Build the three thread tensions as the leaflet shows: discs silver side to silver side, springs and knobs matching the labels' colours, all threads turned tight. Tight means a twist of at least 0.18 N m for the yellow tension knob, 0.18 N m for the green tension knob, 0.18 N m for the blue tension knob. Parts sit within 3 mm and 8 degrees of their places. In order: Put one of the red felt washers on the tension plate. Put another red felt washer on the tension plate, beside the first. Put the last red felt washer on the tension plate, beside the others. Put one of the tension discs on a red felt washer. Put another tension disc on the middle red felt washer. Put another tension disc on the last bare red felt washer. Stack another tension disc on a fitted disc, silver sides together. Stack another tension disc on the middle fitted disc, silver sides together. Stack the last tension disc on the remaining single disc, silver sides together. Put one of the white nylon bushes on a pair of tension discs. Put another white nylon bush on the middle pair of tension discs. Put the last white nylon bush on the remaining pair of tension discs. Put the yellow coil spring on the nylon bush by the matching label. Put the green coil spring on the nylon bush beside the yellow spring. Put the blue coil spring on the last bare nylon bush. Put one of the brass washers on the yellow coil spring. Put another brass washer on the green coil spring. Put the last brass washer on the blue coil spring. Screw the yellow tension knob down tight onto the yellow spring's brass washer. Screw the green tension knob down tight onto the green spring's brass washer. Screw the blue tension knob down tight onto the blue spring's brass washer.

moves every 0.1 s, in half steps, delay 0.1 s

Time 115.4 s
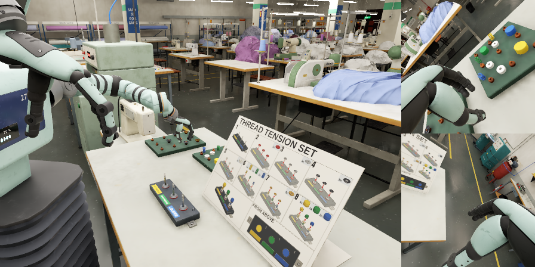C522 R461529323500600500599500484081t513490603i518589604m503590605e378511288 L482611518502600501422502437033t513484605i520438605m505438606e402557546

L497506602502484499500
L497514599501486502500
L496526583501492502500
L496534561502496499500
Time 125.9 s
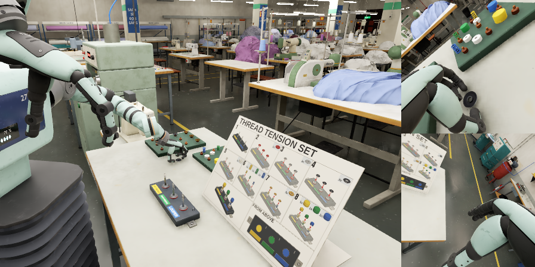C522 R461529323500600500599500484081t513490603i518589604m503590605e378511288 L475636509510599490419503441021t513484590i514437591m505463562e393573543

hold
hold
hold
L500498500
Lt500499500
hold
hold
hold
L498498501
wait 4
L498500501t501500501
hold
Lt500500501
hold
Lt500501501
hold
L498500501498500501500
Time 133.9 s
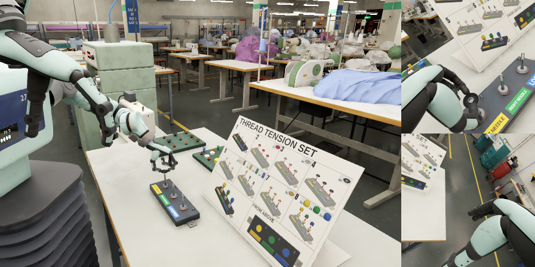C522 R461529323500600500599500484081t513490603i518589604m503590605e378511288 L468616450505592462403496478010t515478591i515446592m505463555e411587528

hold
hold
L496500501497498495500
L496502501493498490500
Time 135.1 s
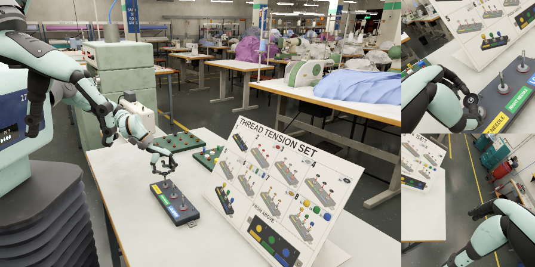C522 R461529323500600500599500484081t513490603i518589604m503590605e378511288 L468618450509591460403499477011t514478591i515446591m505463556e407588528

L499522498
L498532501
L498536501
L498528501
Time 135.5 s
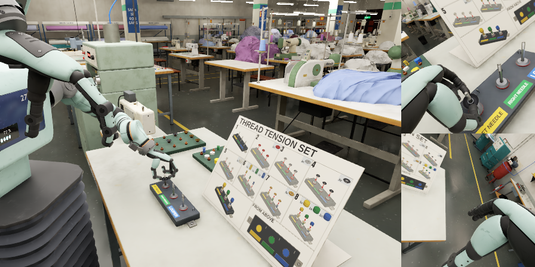C522 R461529323500600500599500484081t513490603i518589604m503590605e378511288 L469625450509591460403499477011t514479591i515446591m505464557e405591527

L498518501
L498508501
hold
hold
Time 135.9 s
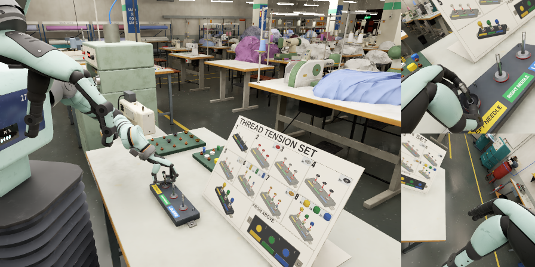C522 R460529323500600500599500484081t513490603i518589604m503590605e378511288 L468628450509591460403499477011t514479591i515446591m505464557e404592527

Lt500499499i500502499
L498498501500502500500i500501500
Lt500501500i500499500
L498496501500502500500
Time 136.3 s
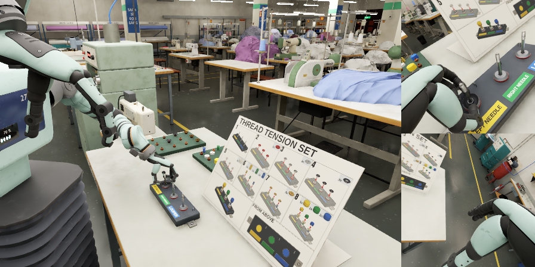C522 R460529323500600500599500484081t513490603i518589604m503590605e378511288 L468628450508591460402499478011t514479591i515446592m505464557e404592527

L498492501t500503501i500498500
L498488501t499506500i499493500m500500502
L497478499t500505500i499492500m500500504e512488504
L500464500t500502499m500500504
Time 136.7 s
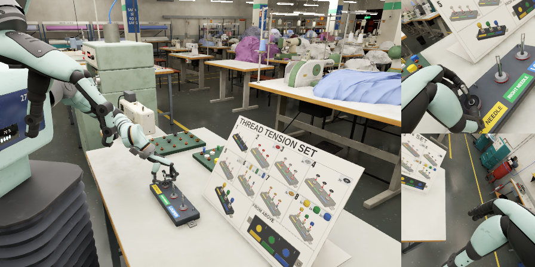C522 R460529323500600500599500484081t513490603i518589604m503590605e378511288 L468626450508591460402499479019t513484591i514440592m505464558e405590528

L505444507501498502500m500500503
L513432515504494502500m500500502
L532442539507488503500
L548464564508486504500
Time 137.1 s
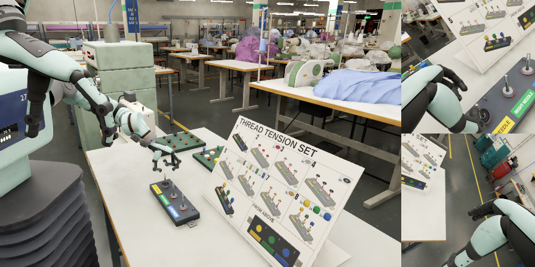C522 R460529323500600500599500484081t513490603i518589604m503590605e378511288 L472614454509592463404499474020t513484591i514437592m505464562e411584530

L551480579508484504500
L548486588509482503500
L536490594511480505500
L522494596512480507500
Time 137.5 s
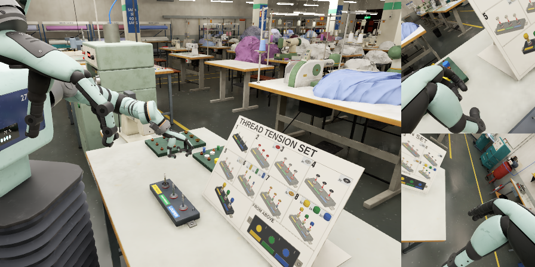C522 R461529323500600500599500484081t513490603i518589604m503590605e378511288 L483611473509595470408497461021t513484590i514437592m505464562e410575536

L505496596512480507500
L492496595512480504500
L481498596512480504500
L471498595513480505500
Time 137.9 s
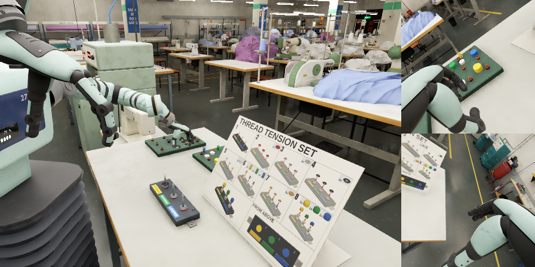C522 R461529323500600500599500484081t513490603i518589604m503590605e378511288 L482611495509597480415497447021t513484590i514437592m505464562e403565543

L462498594512480507500e459438528
L457498593512478507500e458430527
L454498592512480507500e456434521
L452498593512480507500e459438514
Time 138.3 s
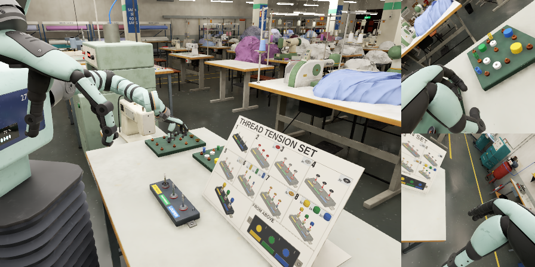C522 R461529323500600500599500484081t513490603i518589604m503590605e378511288 L473611516507599489424498435021t513484590i514437592m505464562e393550549

Re503500501 L452500593513480505500e461442510
Re503502501 L454504592513480505500e463460506
L461510592512480507500
L468518587511480505500
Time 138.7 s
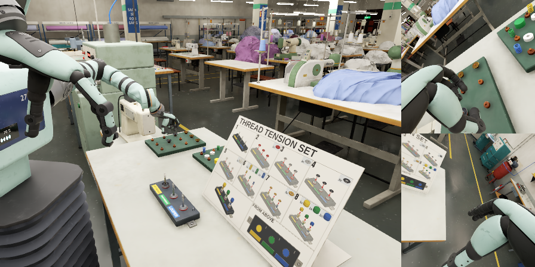C522 R460529323500600500599500484081t513490603i518589604m503590605e379511288 L464612536504600498435501424021t513484590i514437592m505464562e384542550

L476528575508486504500
L485534556505494504500
L493532532
L497526509502498499500
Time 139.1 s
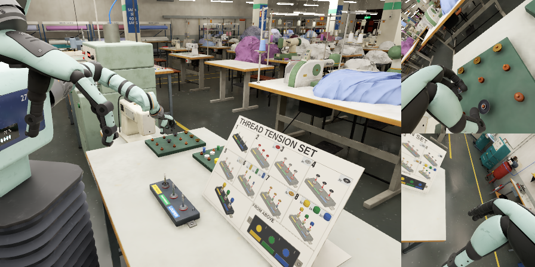C522 R461529323500600500599500484081t513490603i518589604m503590605e379511288 L461620549501600502439502421021t513484590i514437592m505464562e381545551

L498514501
hold
hold
hold
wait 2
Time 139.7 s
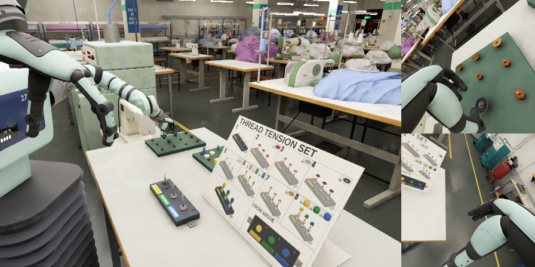C522 R461529323500600500599500484081t513490603i518589604m503590605e379511288 L461622549502600502440503420021t513484590i514437592m505464562e381547551

L496496498
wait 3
Lt500501501i500499502m500500501
Lt501504506i500494508m499499510
Lt501513513i501484513m499488530
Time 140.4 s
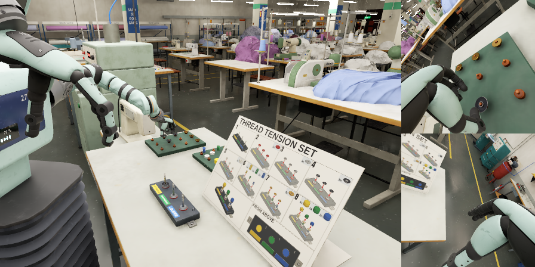C522 R461529323500600500599500484081t513490603i518589604m503590605e379511288 L461622549502600502440503420023t514485592i513435595m505464565e381547551

Lt501522512i503478510m499469539
Lt499521506i506482504m501451531
Li504491500m501458514
Lt499506499i504497499m501475502
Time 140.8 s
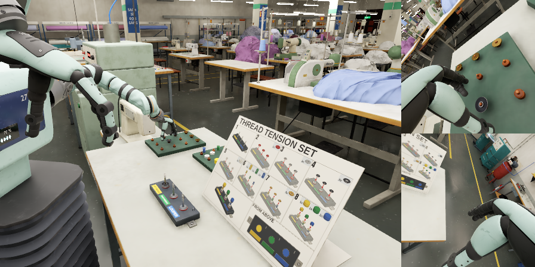C522 R461529323500600500599500484081t513490603i518589604m503590605e379511288 L461622549502600502440503420079t514508604i518411604m505420606e381547551

Lm501490499
hold
Lt500494501i500502500m500503500
Lt500489501i500507500m500509500
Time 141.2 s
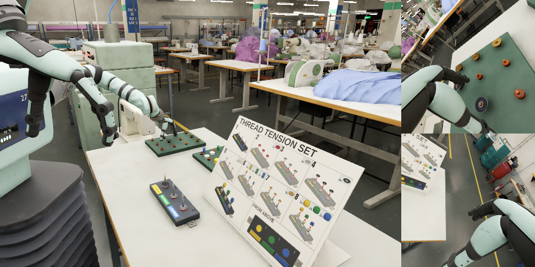C522 R461529323500600500599500484081t513490603i518589604m503590605e379511288 L461622549502600502440503420080t513509604i520415606m506411605e381547551

Lt499487501i500510500m500512500
Lt499488500m500512500
Lt500489500i500508499m500512500
Lt500489500i500510500m500512500
